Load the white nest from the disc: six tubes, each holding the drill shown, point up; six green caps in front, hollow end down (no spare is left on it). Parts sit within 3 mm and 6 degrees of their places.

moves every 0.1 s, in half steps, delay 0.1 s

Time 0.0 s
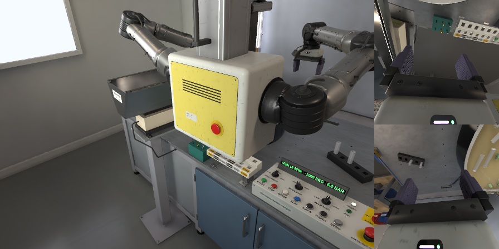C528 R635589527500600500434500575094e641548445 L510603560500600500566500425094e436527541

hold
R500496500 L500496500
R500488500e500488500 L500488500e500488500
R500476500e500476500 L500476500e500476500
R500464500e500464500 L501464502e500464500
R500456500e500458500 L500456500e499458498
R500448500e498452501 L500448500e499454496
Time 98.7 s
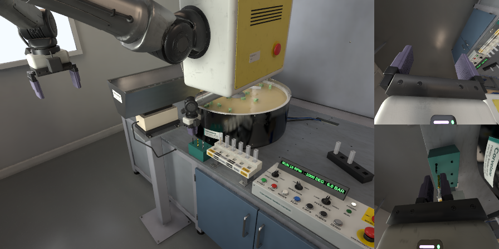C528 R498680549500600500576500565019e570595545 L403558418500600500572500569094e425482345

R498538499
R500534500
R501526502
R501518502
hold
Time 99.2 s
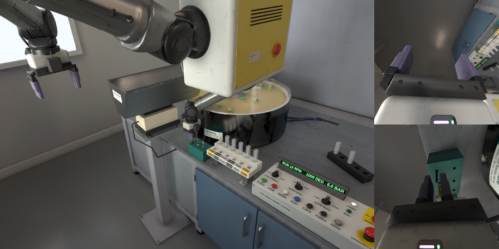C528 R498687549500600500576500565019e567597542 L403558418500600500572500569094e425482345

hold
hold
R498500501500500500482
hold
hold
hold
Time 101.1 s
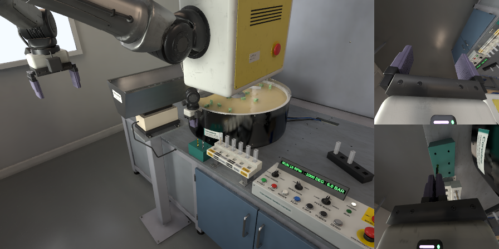C528 R504660544500600500576500565004e582589550 L402557418500600500572500569094e425482345

R596452428
R603470422
R606480419
R606488419
R606492419
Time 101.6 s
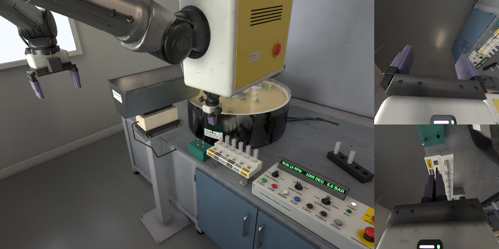C528 R530652525500600500576500565004e605583549 L403558418500600500572500569094e425482345

R606496419
R603498422500500500500
R589502432e563478472
R574506444
R548510462
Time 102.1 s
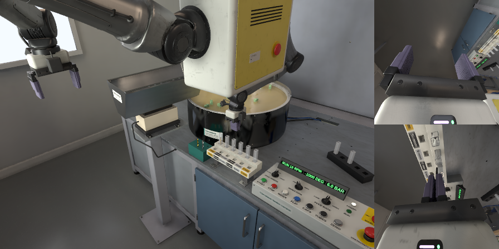C528 R555652506500600500576500565004e622576542 L403558418500600500572500569094e425482345

R528510480
R510508491
hold
R500502500
hold
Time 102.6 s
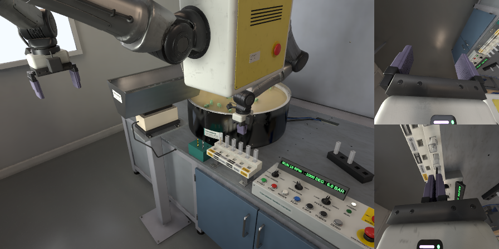C528 R558653504500600500576500565004e624576541 L403558418500600500572500569094e425482345

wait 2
R500504500
R500510500
R499516498
R499522498
R498536501
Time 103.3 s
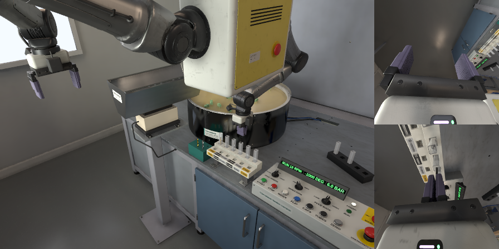C528 R558656503500600500576500565004e623577540 L403558418500600500572500569094e425482345

R501548502
R500548500
R499542498
R500528500
R500516500
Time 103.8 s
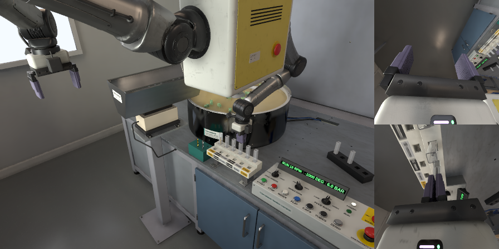C528 R558667503500600500576500565004e621582538 L402558418500600500572500569094e425482345

hold
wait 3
R500500500500500500511
hold
hold
hold
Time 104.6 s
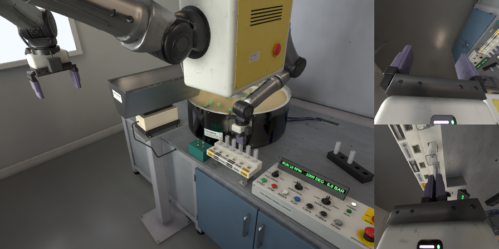C528 R558668503500600500576500565004e621582537 L403558418500600500572500569094e426482345

hold
hold
hold
hold
hold
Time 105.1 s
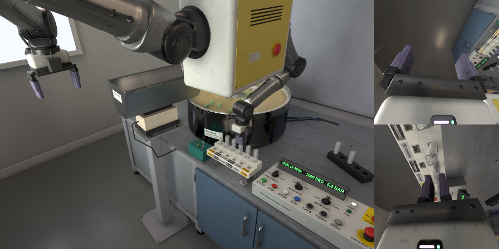C528 R558668503500600500576500565015e621582537 L403558418500600500572500569094e426482345

hold
hold
hold
hold
R488482508500500500507
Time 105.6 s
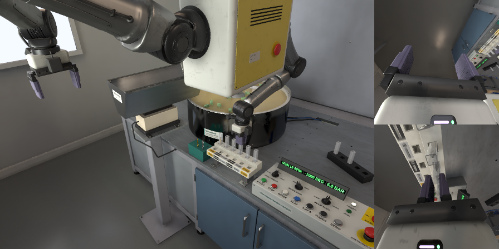C528 R558668503500600500576500565015e621582537 L403558418500600500572500569094e426482345

R468466521
R434468545
R404482564
R383494574
R380504577
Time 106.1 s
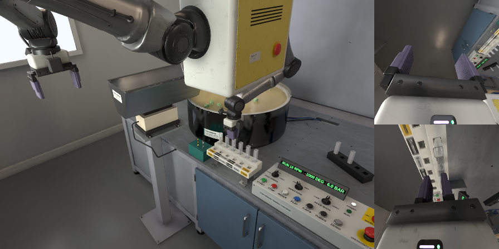C528 R543662513500600500576500565022e610585543 L403558418500600500572500569094e425482345

R382514576
R389522572
R407534561
R431544544
R465542522
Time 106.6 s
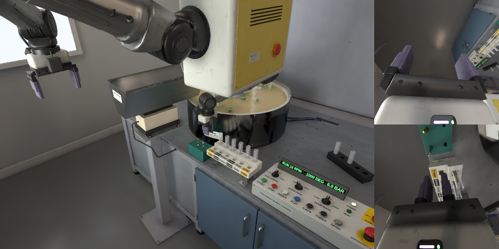C528 R515668531500600500576500565022e588592545 L402557418500600500572500569094e425482345

R488532508e484516486
R499518502
R500508500
hold
hold
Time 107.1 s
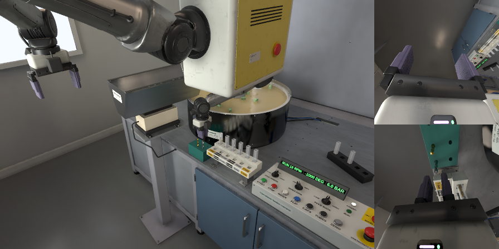C528 R512674533500600500576500565022e586595544 L402558418500600500572500569094e425482345

hold
hold
R500514500
R500530500
R500538500
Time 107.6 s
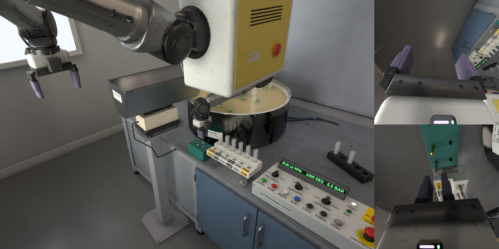C528 R512677533500600500576500565022e585595543 L403558418500600500572500569094e426482345

R500534500
R500526500
R500518500
hold
R500502500
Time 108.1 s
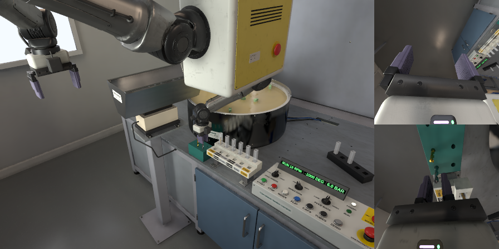C528 R512683533500600500576500565022e583597541 L402558418500600500572500569094e426482345

hold
R500500500500500500485
hold
hold
hold
hold
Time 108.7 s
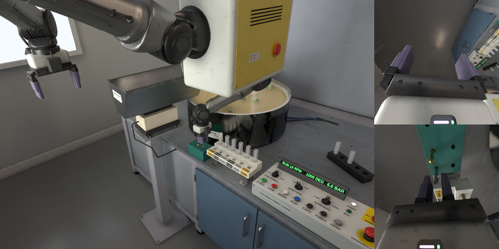C528 R512683533500600500576500565013e583597541 L403558418500600500572500569094e426482345

hold
hold
R500500500500500500497
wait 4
R500474500
R500442500
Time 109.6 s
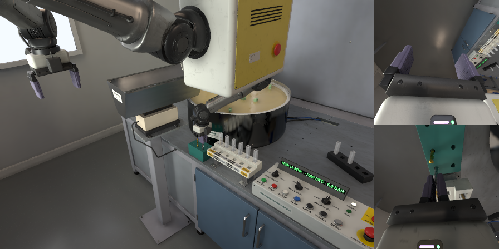C528 R512681533500600500576500565008e584597541 L402558418500600500572500569094e426482345

R506404498
R514384492
R538386473
R566402453
R592428433
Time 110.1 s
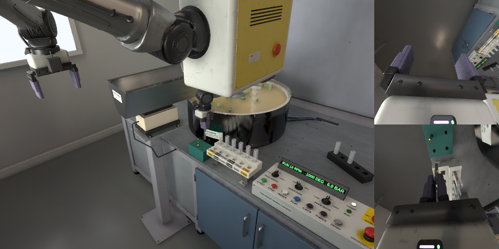C528 R519655528499600501576500565008e596587548 L402557418500600500572500569094e426482345

R606452425
R611472420
R614482417e586470474
R612490417e581470469
R611496420
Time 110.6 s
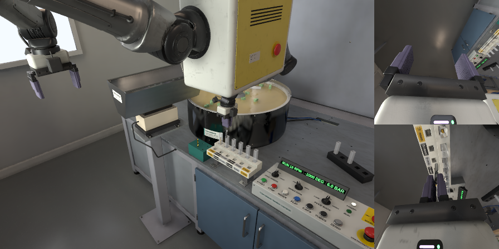C528 R550647506500600500576500565008e617579544 L403557418500600500572500569094e426482345

R597502432
R578506445
R552508463
R529510477
R512508490
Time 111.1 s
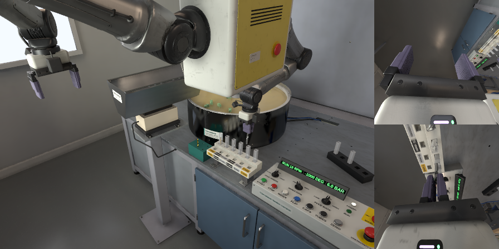C528 R565648496500600500576500565008e628573540 L403558418500600500572500569094e425482345

hold
hold
hold
R500506500
R502512499
R501518498
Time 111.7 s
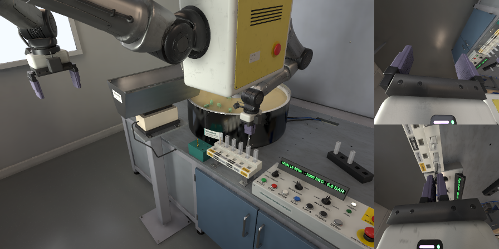C528 R566650495500600500576500565008e628574539 L403558418500600500572500569094e425482345

R499522498
R500534500
R500548500
R500566500
R500572500
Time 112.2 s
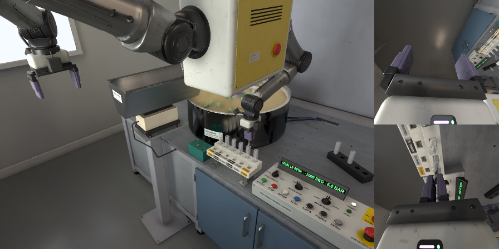C528 R566661495500600500576500565008e626578537 L403558418500600500572500569094e425482345

R500552500
R500524500
R500506500
hold
R500500500
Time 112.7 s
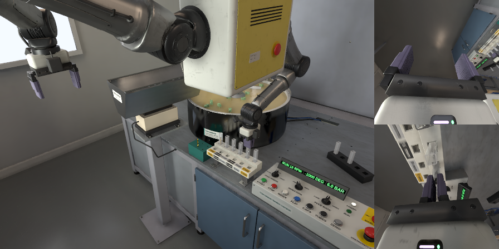C528 R566668495500600500576500565008e625581535 L403558418500600500572500569094e425482345

hold
R500500500500500500510
hold
hold
hold
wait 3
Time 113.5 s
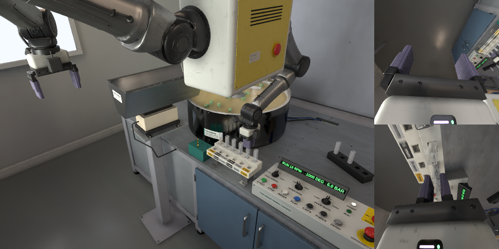C528 R566668495500600500576500565018e624581535 L403558418500600500572500569094e425482345

hold
R501500502
hold
hold
hold
R490484509500506500503
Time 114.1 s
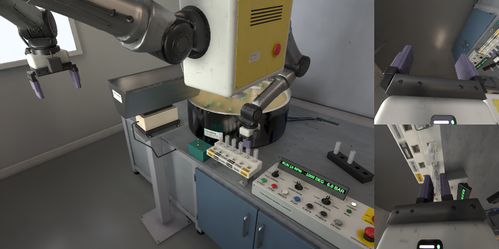C528 R566668495500600500576500565018e625581535 L403558418500600500572500569094e425482345

R473470522500516500500
R442472545500532500500
R416484565500546500500
R400492575500554500500
R399498578500556500500
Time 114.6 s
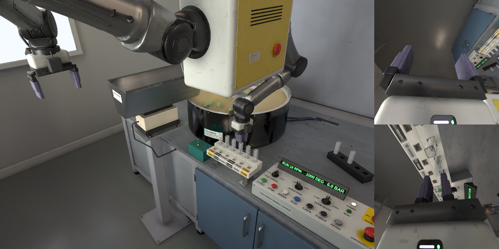C528 R553663505500600500590500544021e618584538 L403558418500600500572500569094e425482345

R399502578500556500500
R398506576500554500500
R398510576500554500500
R401512577500556500500
R401518577500558500500e420542487
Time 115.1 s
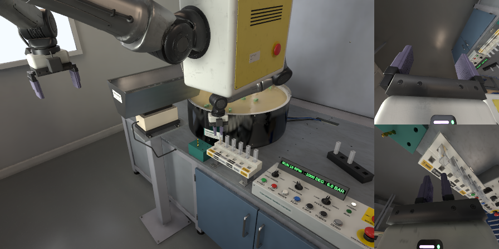C528 R524665527500600500600500490021e601594538 L403558418500600500572500569094e425482345

R404524572500556500500
R420536557502548499500
R442542545502540499500
R470538525502526499500
R489528511
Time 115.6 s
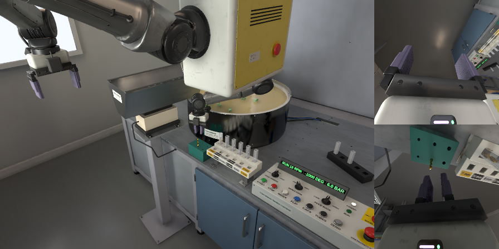C528 R506672540501600499589499454021e582602534 L402558418500600500572500569094e425482345

R499516502501502502500
R500508500501500502500
hold
hold
hold
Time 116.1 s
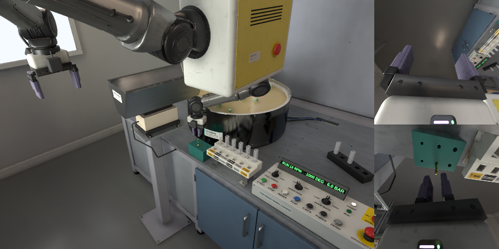C528 R505675541500600500587500451021e582602533 L402558418500600500572500569094e425482345

hold
R500514500
R498530501
R498536501
R498532501
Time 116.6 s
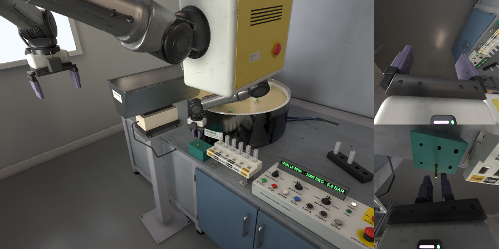C528 R505680541500600500587500451021e580603532 L402558418500600500572500569094e425482345

R500526500
R500518500
R500510500
hold
hold
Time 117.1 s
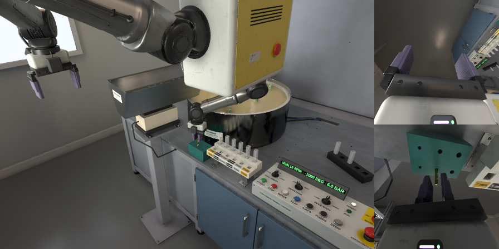C528 R505684541500600500587500451021e578604531 L403558418500600500572500569094e425482345

R500498500500500500479
hold
hold
hold
hold
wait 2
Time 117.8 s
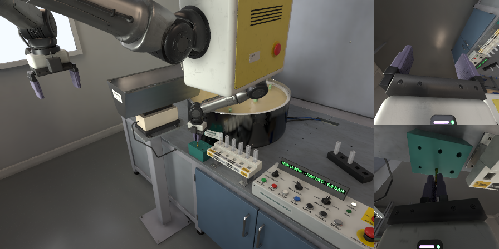C528 R505684541500600500587500451006e578604531 L403558418500600500572500569094e425482345

hold
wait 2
R500476500
R500446500
R504412499
R512392492
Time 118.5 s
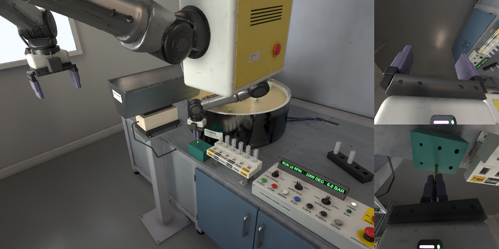C528 R505674541500600500587500451006e582602534 L402558418500600500572500569094e425482345

R534392474
R560408452
R579434435
R591452425
R599468421e592474479
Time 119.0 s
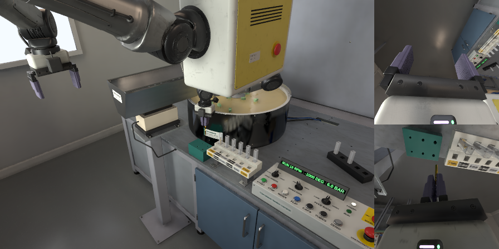C528 R523652527500600500587500451006e601595536 L402558418500600500572500569094e425482345

R600478418e590472473
R601486416
R599490417
R602492418
R600494418
